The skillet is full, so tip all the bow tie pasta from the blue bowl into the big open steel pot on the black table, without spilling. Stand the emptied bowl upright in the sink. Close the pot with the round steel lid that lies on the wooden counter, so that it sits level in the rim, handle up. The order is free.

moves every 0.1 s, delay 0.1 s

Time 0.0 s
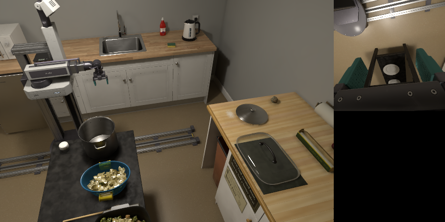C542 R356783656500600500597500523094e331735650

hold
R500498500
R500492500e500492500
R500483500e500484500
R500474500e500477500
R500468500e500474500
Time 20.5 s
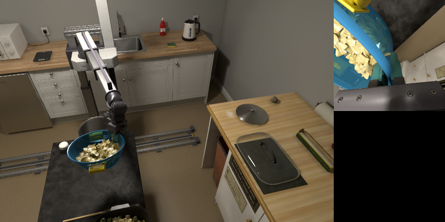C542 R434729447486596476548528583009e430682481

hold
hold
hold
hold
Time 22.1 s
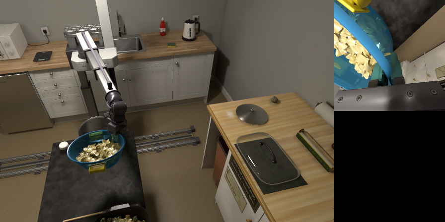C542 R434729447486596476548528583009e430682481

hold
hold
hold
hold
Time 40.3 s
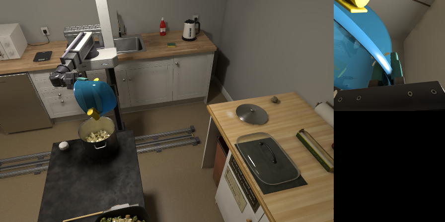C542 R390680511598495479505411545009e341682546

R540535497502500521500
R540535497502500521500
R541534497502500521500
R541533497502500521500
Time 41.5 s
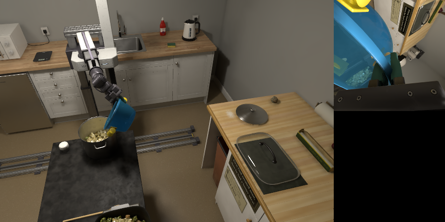C542 R439717507567572481572443540009e393682539

R542520497502500520500
R536518497502500521500
R531516498502499521500
R525514498501499521500
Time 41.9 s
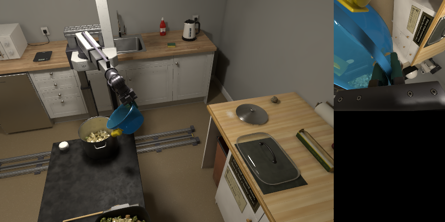C542 R455725506544588483585465538009e417682536

R522511498501499521500
R517509499501500521500
R513507499502500520500
R507505500502500521500
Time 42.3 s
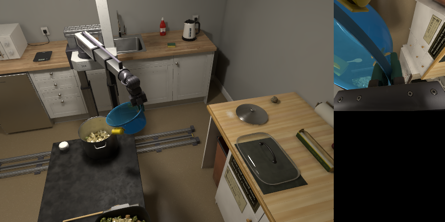C542 R463729505517597485592490538009e437682533

R501502499502500521500
R488500493501498520500
R476497484501495519500
R467496470501491517500
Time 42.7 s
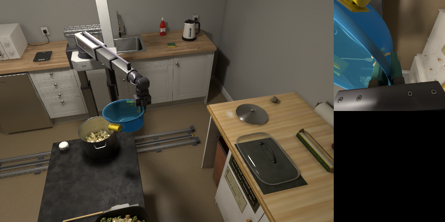C542 R461730504491599487591514540009e449682530

R466496460500488514500
R470497453500485508500
R475498451499484504500
R478499449499484502500
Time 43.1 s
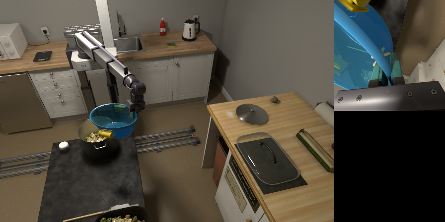C542 R450729488478596484579527555009e446682518

R480499449499484501500
R481499449500483501500
R480499448500483501500
R478499446499484501500
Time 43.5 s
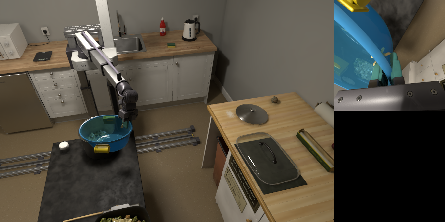C542 R443729469482596479564527572009e439682502

R478500445499485500500
R480500453499488500500
R485500464499492501500
R491499481
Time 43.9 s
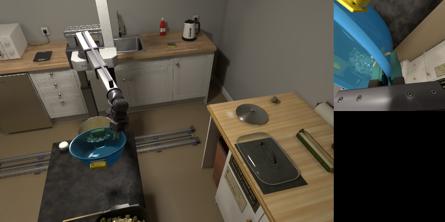C542 R435729449487596477550527582009e431682485

R496499492
R499499499499500500500
R500499500499500501500
hold
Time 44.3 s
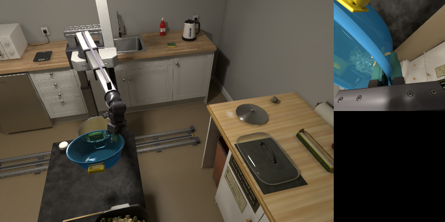C542 R434729446487596476548527583009e429682480

hold
hold
hold
R500500500
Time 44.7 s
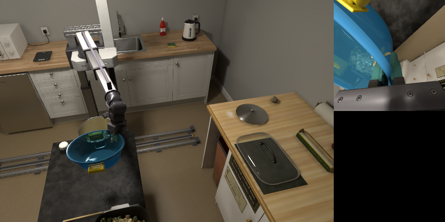C542 R434728446486596476548528583009e429682480

R500503500499500502500e501504501
R500507500e501508501
R500512501e500513501
R500517501e499518501
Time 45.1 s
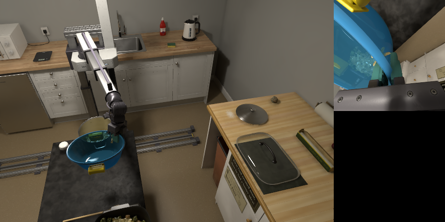C542 R434730446485596475548529583009e430683480

R500522500e499522500
R500527500e499524499
R500531500e498525498
R499531500e498525499
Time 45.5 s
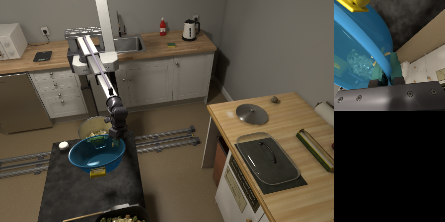C542 R434739446486596476548528583009e430691480

R499530500e499525500
R500530500e500525500
R500530500e500525501
R500529500e500525501
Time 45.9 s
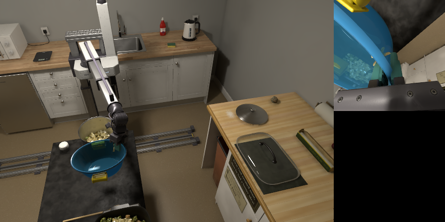C542 R433749446486596476548527583009e429701480

R500529500e500525501
R500529501e500525501
R500530501e500525501
R500531500e499525500
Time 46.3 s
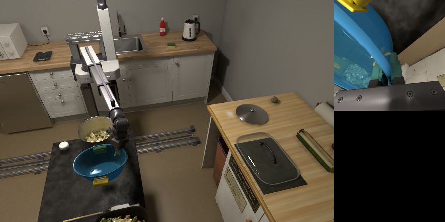C542 R433759446486596476548528583009e429711480

R500531500e499525499
R500531500e500525500
R500530500e500525501
R500530500e500525500
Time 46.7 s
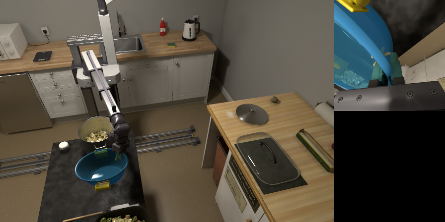C542 R433769446486596477548527583009e429721480

R500529500e500525501
R500530500e500525501
R500530501e500525500
R500530501e499525500
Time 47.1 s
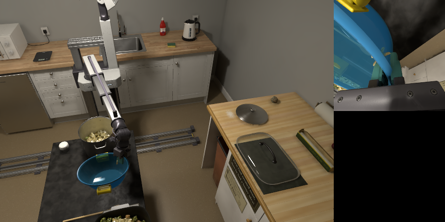C542 R434779446486596476548527583009e429731480

R500530500e500525500
R500529500e500525500
R500527500e500525501
R500522500e501524502
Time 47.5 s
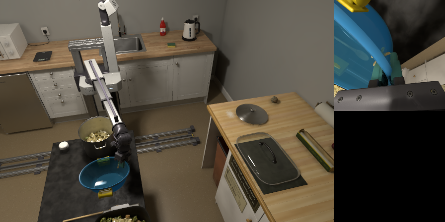C542 R433789446486596476548528583009e429741480

R500516500e500518502
R500509500e500510501
hold
hold
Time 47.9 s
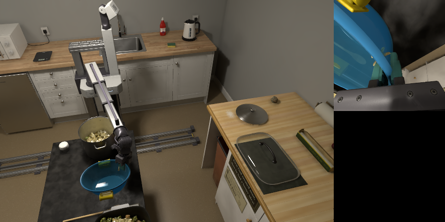C542 R434795446485596475548529583009e430748480

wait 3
R500501500
hold
R500502500
R500503501
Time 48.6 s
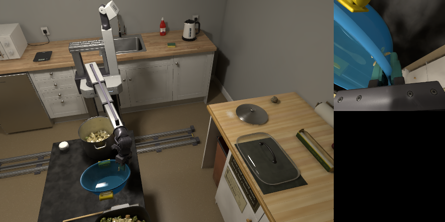C542 R434795446485596475548529583009e430749480

R500504501
R500504500
R500504500
R499504500
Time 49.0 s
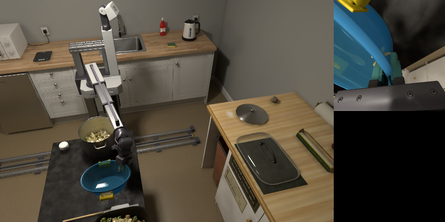C542 R434797446485596475548529583009e430750480

R499505500
R500505500
R500506500
R500498499500500501500e500498499
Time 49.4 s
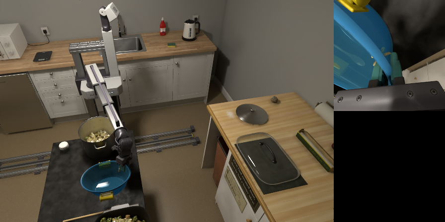C542 R433798446485595474548530582009e430752481

hold
hold
hold
hold
